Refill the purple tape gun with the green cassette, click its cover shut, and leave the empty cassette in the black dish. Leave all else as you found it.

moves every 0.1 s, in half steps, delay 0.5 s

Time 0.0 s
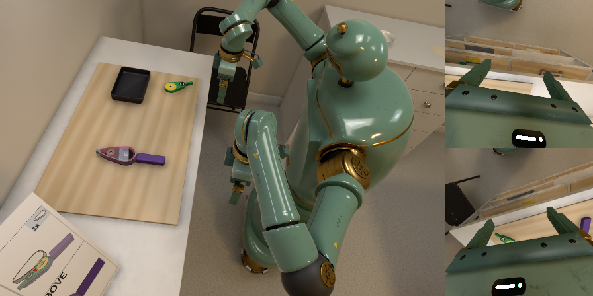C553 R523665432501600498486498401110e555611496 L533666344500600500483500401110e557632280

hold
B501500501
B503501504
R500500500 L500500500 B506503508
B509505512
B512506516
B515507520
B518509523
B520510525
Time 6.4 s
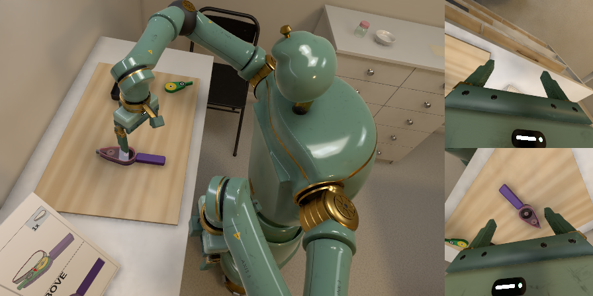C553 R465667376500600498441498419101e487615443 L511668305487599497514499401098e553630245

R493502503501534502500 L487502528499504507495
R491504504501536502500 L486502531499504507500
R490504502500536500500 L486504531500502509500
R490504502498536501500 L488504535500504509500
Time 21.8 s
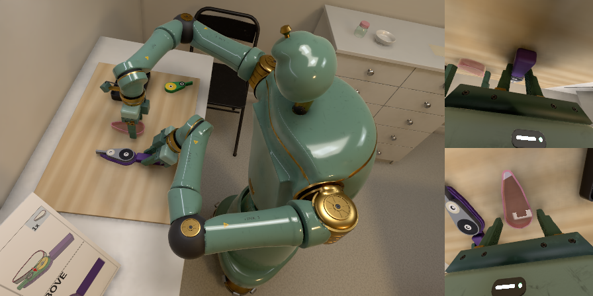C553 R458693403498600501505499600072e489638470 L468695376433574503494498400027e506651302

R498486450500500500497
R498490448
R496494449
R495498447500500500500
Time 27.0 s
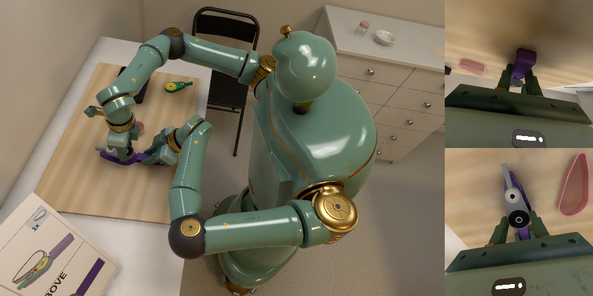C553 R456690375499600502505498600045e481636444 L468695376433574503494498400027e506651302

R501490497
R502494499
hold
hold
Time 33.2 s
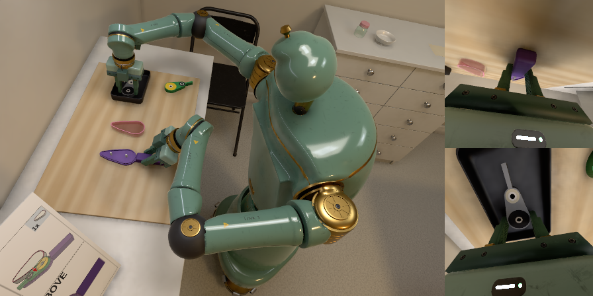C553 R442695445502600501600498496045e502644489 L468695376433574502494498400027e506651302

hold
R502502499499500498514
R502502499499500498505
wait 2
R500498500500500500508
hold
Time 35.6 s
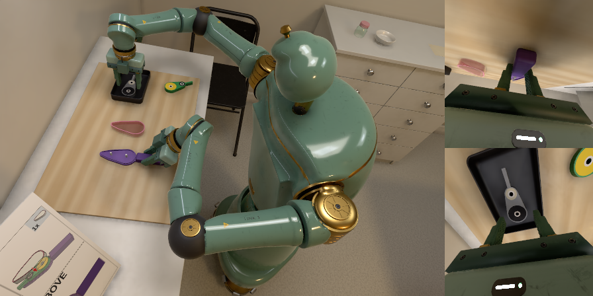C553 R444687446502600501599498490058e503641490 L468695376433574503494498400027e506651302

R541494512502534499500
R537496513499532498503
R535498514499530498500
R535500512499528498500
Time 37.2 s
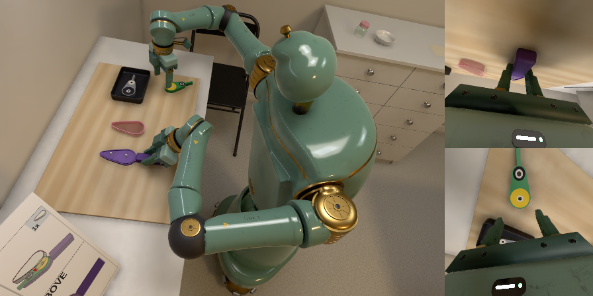C553 R472687458502600499559499419067e527645506 L468695376433574502494498400027e506651302

hold
hold
hold
R502502499
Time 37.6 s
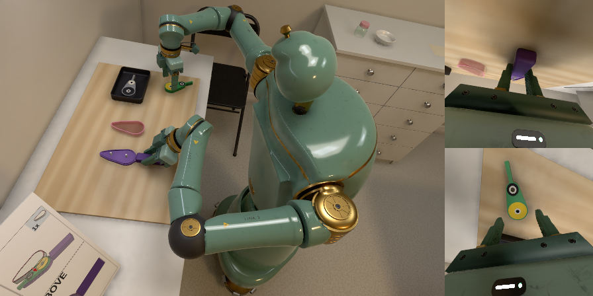C553 R477690459502600499548498412067e532645508 L468695376433574502494498400027e506651302

R502506499500500500497
R501510502
R501514502500500500497
R501514502
R501514502
R499512503
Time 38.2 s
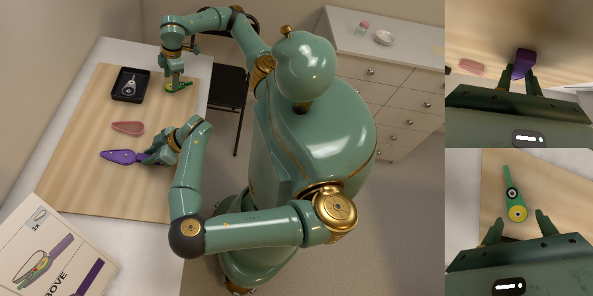C553 R478691460502600499547498412067e532645508 L468695376433574502494498400027e506651302

R498510501
R500508500
R502506499500500500497
hold
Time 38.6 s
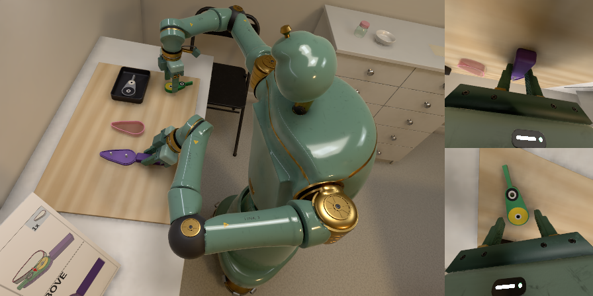C553 R478694460502600499547498412063e533646509 L468695376433574502494498400027e506651302

hold
R500498500501500502491
hold
R500498500500500500500
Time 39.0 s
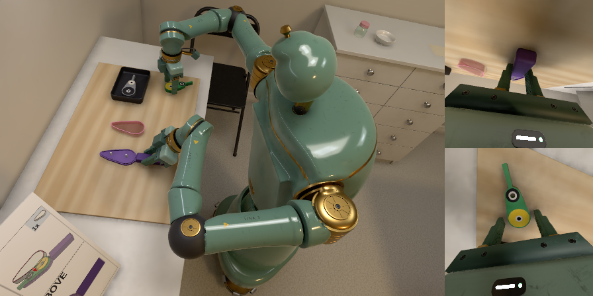C553 R478696460502600499547498412063e533646509 L468695376433574502494498400027e506651302

R502500499500500500460
R502500499500500500460
R502500499500500500490
R500500500500500500490
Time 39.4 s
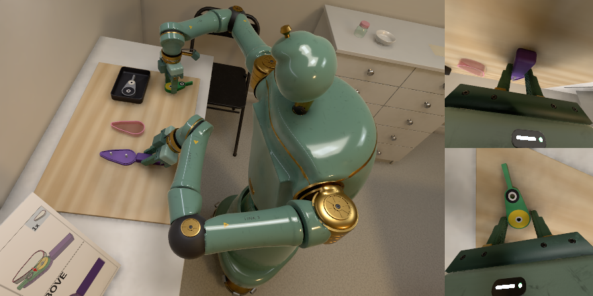C553 R478696460502600499547499412051e533646509 L468695376433574502494498400027e506651302

R500500500500500500490
hold
hold
hold
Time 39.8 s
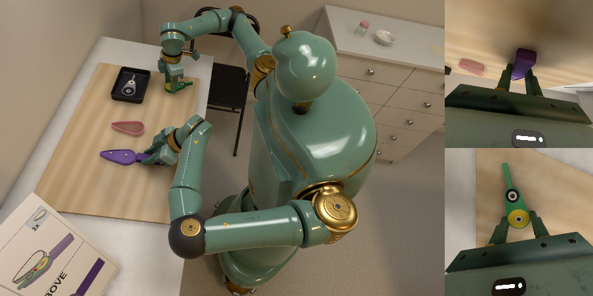C553 R478696460502600499547498412045e533646509 L468695376433574502494498400027e506651302

hold
R502494499500498500500
R501488497500496500500
R498480496500492500500
R497474495500490500500
R497474495500488500500
R497478495500486500500
R497482493500484500500
R496484491500482500500
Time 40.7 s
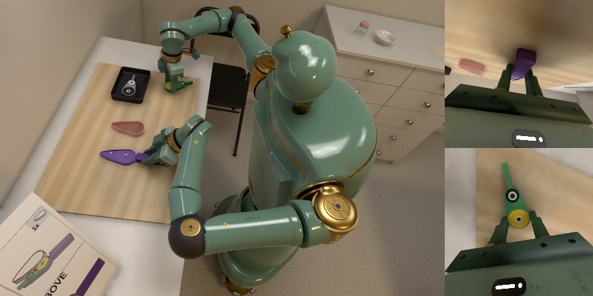C553 R478695460502600499549498413045e532646508 L468695376433574502494498400027e506651302

R493486486500480500500
R491488480500476500500
R489488476500474500500
R488488475500472500500
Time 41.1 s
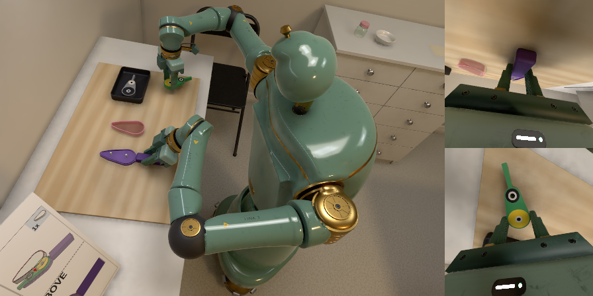C553 R477690459502600499557498418045e530645508 L468695376433574502494498400027e506651302

R485490474500470500500
R484492470500468500500e468490484
R484492466501466502500
R485490463501466502500
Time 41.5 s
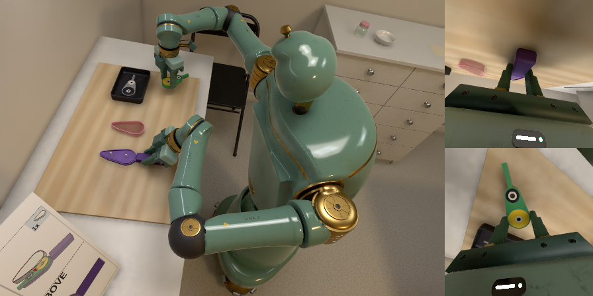C553 R475687455502600499569498428045e526645506 L468695376433574502494498400027e506651302

R484492461500464500500
R481492460500464500500
R481492460498464501500
R480492458498464501500
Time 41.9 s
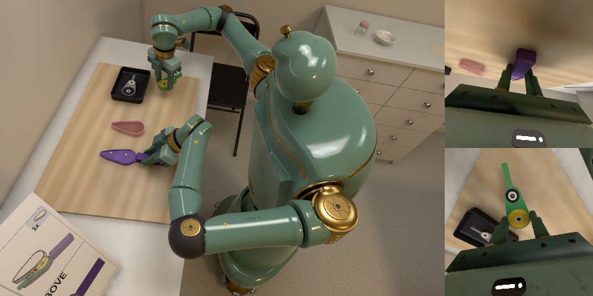C553 R472685448503600500584498446045e519643502 L468695376433574502494498400027e506651302

R482492458500462500500
R485492459500464500500
R488494461500466500500
R489496463499466503500
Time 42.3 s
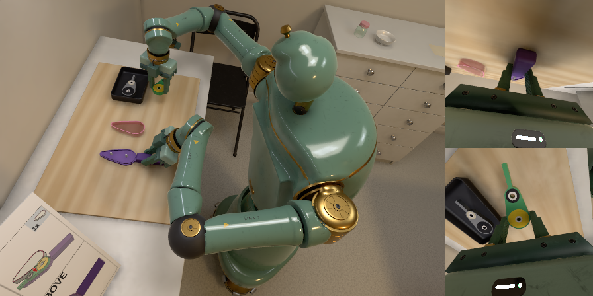C553 R468684440502600501595498469045e511642497 L468695376433574503494498400027e506651302

R490498465499466503500
R489500468500468500500
R490502469500468500500
R491502467500466500500
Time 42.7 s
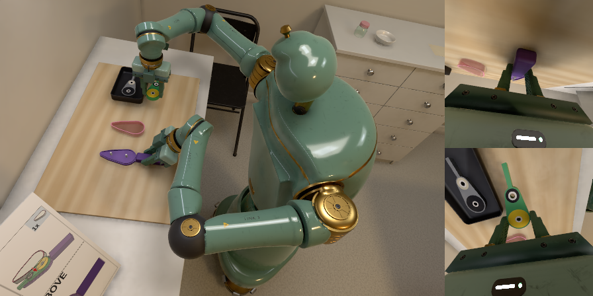C553 R465682430502600501600498496045e504640491 L468695376433574503494498400027e506651302

R490500465500466500500
R492498464500466500500
R490498465498466501500
R490498465498464501500
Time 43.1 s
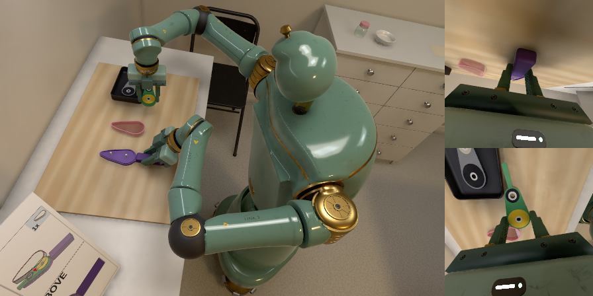C553 R463682423502600502598498520045e499639485 L468695376433574503494498400027e506651302

R489500463501466502500
R491500462501466502500
R492498464500466500500
R492498464498466501500
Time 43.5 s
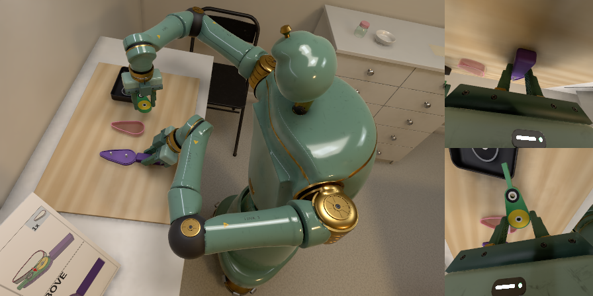C553 R461683415501600502590498544045e495638479 L468695376433574503494498400027e506651302

R491498462498468501500
R490498460500468500500
R491498462500470500500
R491500462500470500500
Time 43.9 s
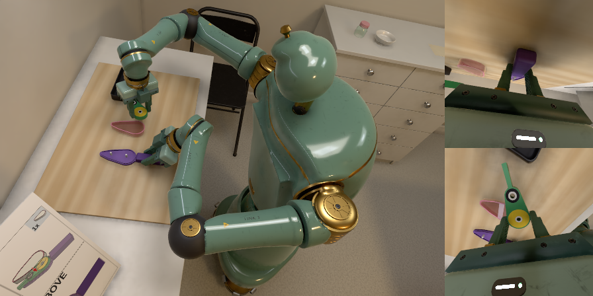C553 R459683407500600502575498566045e491637473 L468695376433574503494498400027e506651302

R492500464498472501500
R495502465499474503500
R495504467501474502500
R495504467500476500500
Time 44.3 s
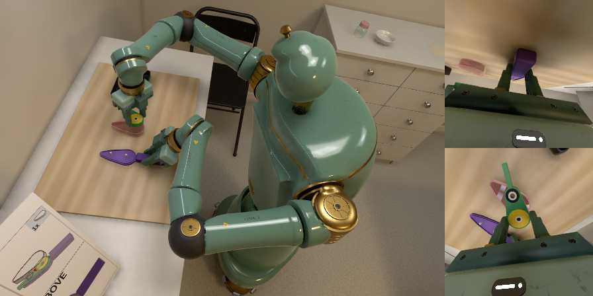C553 R458683399500600502557498582045e487635465 L468695376433574503494498400027e506651302

R495504467500478500500
R495506467500480500500
R498508468498480501500
R501512469498480501500
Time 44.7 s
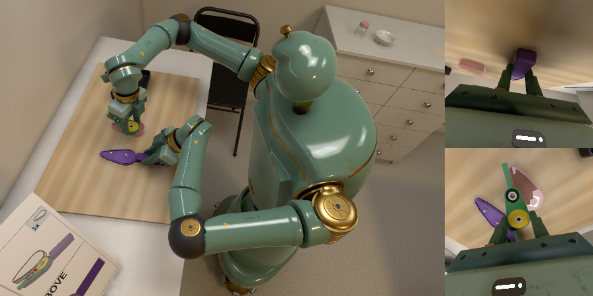C553 R457683392499600502539498592045e485635459 L468695376433574503494498400027e506651302

R501514469500482500500
R499514470500484500500
R501512475501486502500
R501510479499488503500
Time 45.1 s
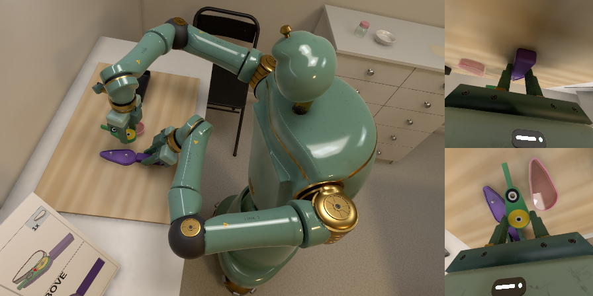C553 R456685385500600502524498597045e483635452 L468695376433574503494498400027e506651302

R501508484498492501500
R501506488500494500500
hold
hold
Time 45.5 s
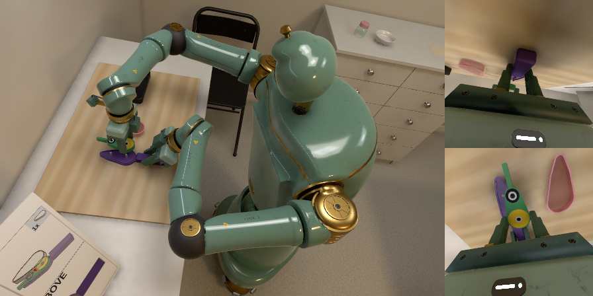C553 R456688379499600502511498599045e482636446 L468695376433574503494498400027e506651302

hold
R502500499
R502504499
R500506500
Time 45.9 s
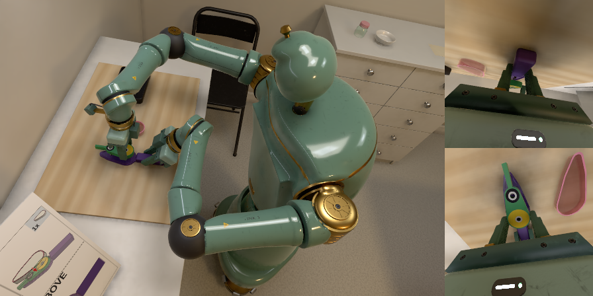C553 R456690376499600502505498600045e481636444 L468695376433574503494498400027e506651302

R500504500
R500502500
R500502500
R501502502
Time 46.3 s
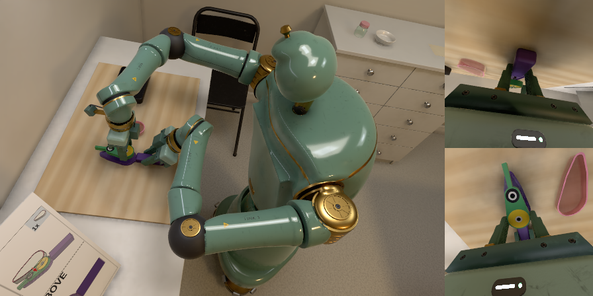C553 R456690375499600502505498600045e481637444 L468695376433574503494498400027e506651302

R501502502
R500502500
R500504500
R502504499
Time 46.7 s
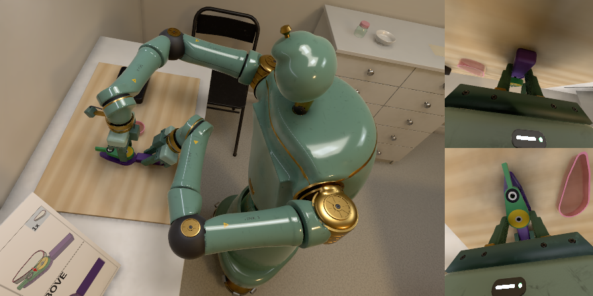C553 R456691375499600502505498600045e481637444 L468695376433574503494498400027e506651302

R502504499
R502504499
R502504499
R500504500
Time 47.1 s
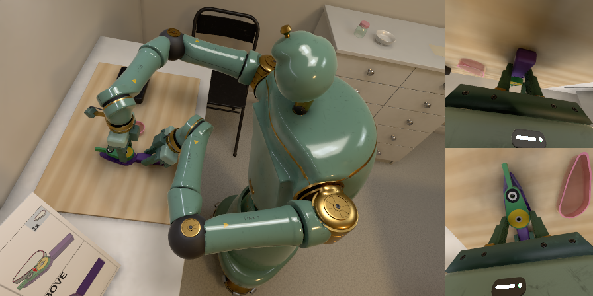C553 R456692376499600502505498600045e481638444 L468695376433574503494498400027e506651302

R500504500
R503504501
R503502501
R500502500
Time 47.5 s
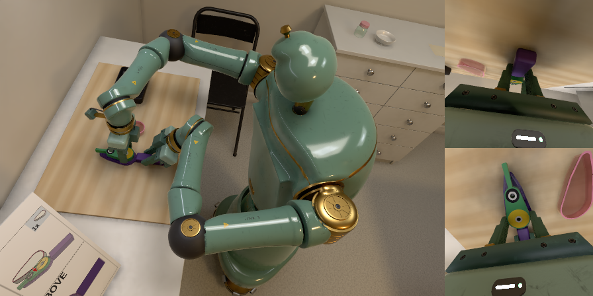C553 R456693375499600502505498600045e481638444 L468695376433574503494498400027e506651302

R500502500
R502502499
R503502501
hold
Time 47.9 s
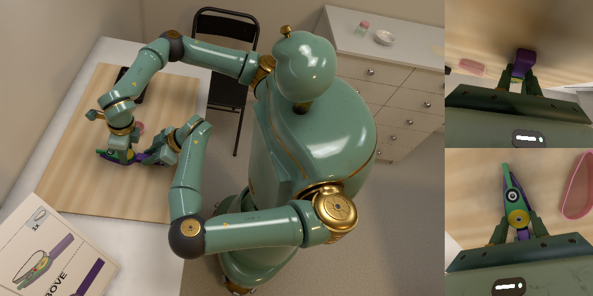C553 R456694375498600502505498600045e481639444 L468695376433574503494498400027e506651302

hold
R502504499
hold
R500506500
hold
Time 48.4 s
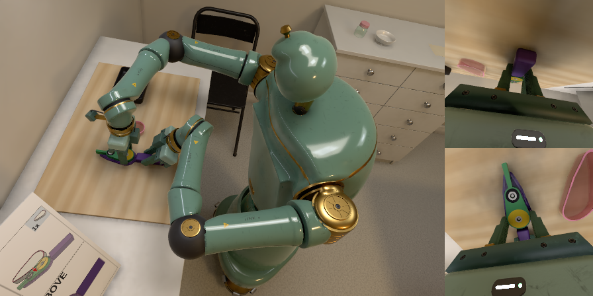C553 R456695375498600502505498600045e481639444 L468695376433574503494498400027e506652302

hold
R500504500
R500500500500500500514
R500500500500500500505
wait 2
R502498499500500500510
hold
R500498500
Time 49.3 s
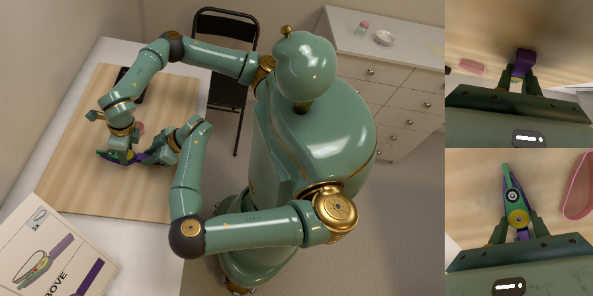C553 R456695375499600502505498600051e481639444 L468695376433574503494498400027e506651302

hold
hold
R503494501
R503488501500500500505
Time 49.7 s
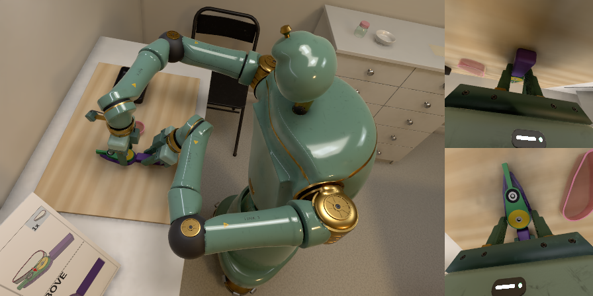C553 R456695375499600502505498600060e481639444 L468695376433574502494498400027e506651302

R502482499
R502480499500500500503
R502480499
R503482501
R502484510
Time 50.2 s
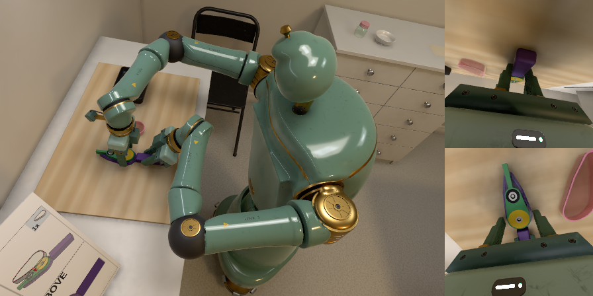C553 R456694375499600502505498600060e481639444 L468695376433574503494498400027e506651302

R503488521500500500504
R506490537
R507490548
R506490555
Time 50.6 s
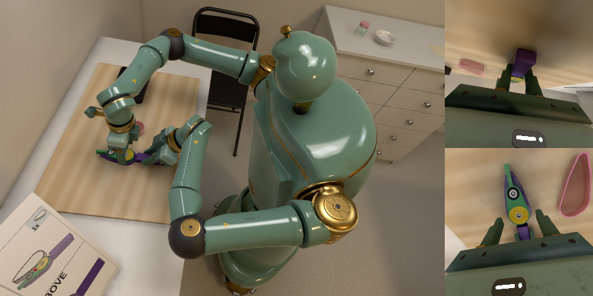C553 R456690375499600502505498600068e481636444 L468695376433574503494498400027e506651302

R506492555
R505498553
R505504548
R506510546
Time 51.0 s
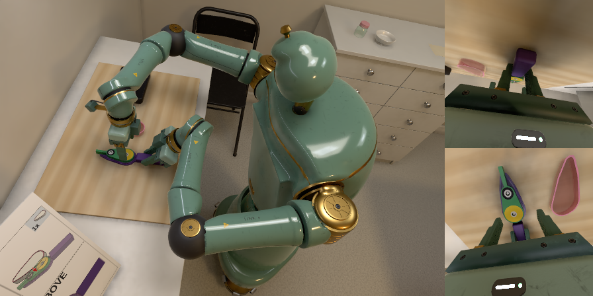C553 R457688381499600502505498600072e482635451 L468695376433574503494498400027e506651302

R507512548
R507514543
R505514533
R500514520
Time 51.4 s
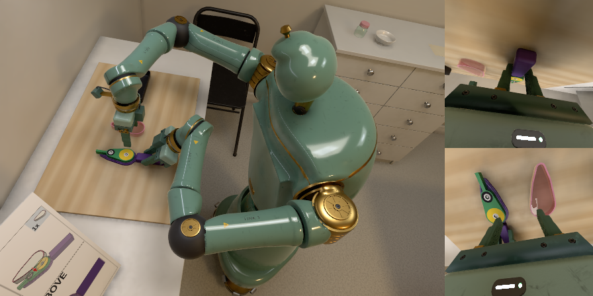C553 R457687392498600502505498600072e485635461 L468695376433574502494498400027e506651302

R500514509
R502518504
R501520502
R503520501
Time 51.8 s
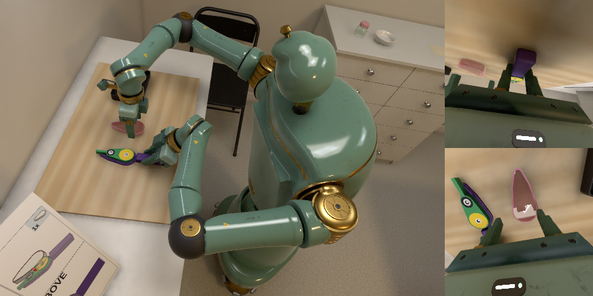C553 R458690401498600502505498600072e488637469 L468695376433574502494498400027e506651302

R503516501
R502512499
R502508499
hold
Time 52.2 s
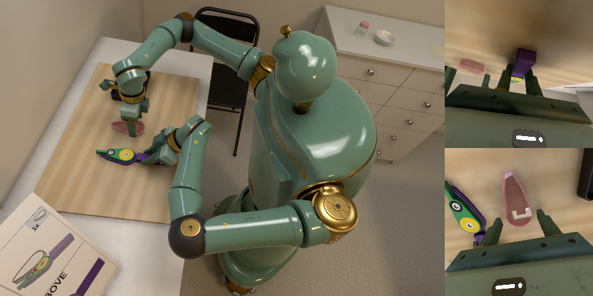C553 R458693403499600502505498600072e489639470 L468695376433574503494498400027e506651302

hold
hold
R500498500500500500489
hold
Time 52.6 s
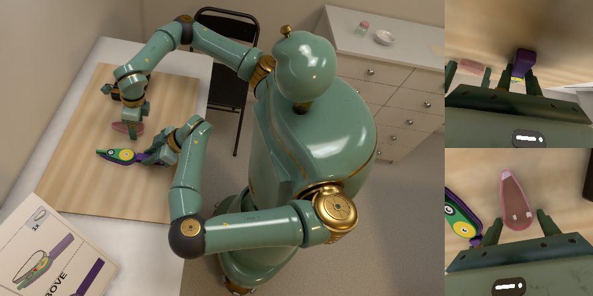C553 R458697403499600502505498600072e489641470 L468695376433574502494498400027e506651302

hold
hold
R502500499500500500460
R502500499500500500460
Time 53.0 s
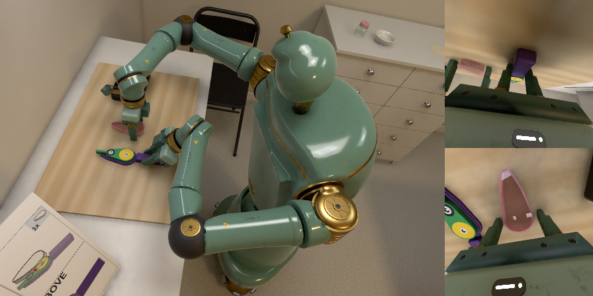C553 R458697403499600502505498600061e489641470 L468695376433574503494498400027e506651302

R502500499500500500490
R500500500500500500490
R500496500500500500490
R500492500
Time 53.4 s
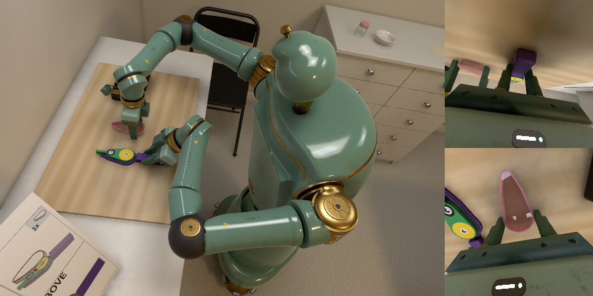C553 R458697403499600502505498600057e489641470 L468695376433574502494498400027e506651302

R500486500
R500480500
R502478499
R501480497
R501480493
R498480486
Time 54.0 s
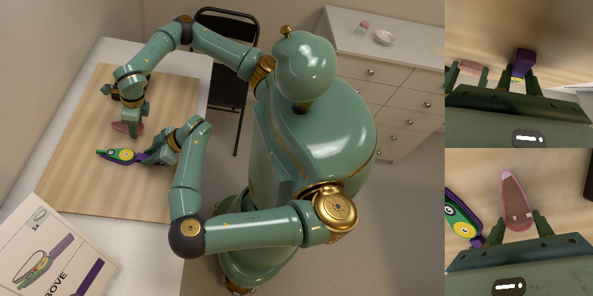C553 R458696403499600502505498600057e489640470 L468695376433574503494498400027e506651302

R498480472
R498482459
R499486452
R498490450
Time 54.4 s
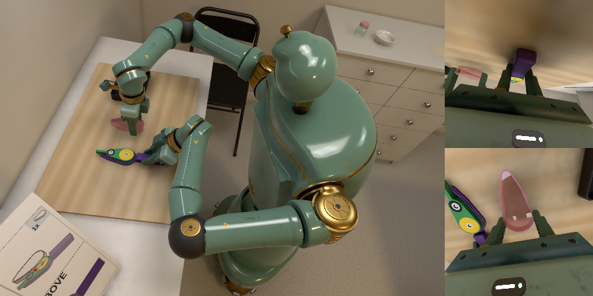C553 R458691403499600502505498600057e489638469 L468695376433574502494498400027e506651302

R497494451
R496498453
R496500453
R496502453
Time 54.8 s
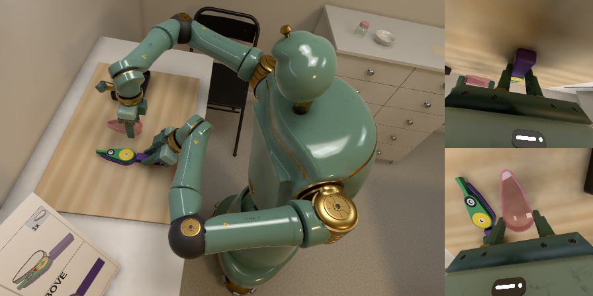C553 R458688395499600502505498600057e486636462 L468695376433574503494498400027e506651302

R497502455
R496504460
R499506470
R501506484
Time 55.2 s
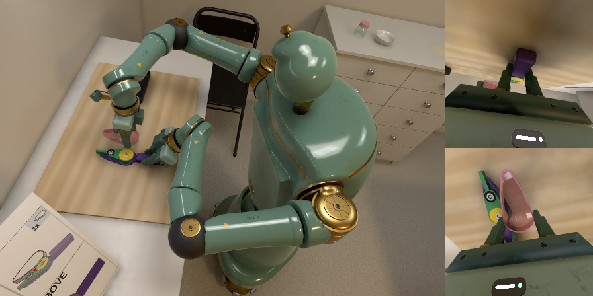C553 R457688385499600502505498600057e483635453 L468695376433574503494498400027e506651302

R501506493
R501508497
R502508499
R500506500
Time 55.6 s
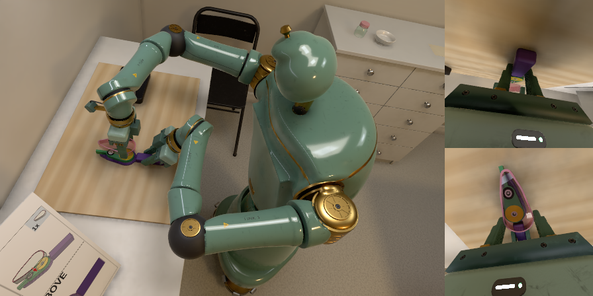C553 R456689376499600502505498600057e481636445 L468695376433574503494498400027e506651302

hold
hold
hold
R502500499
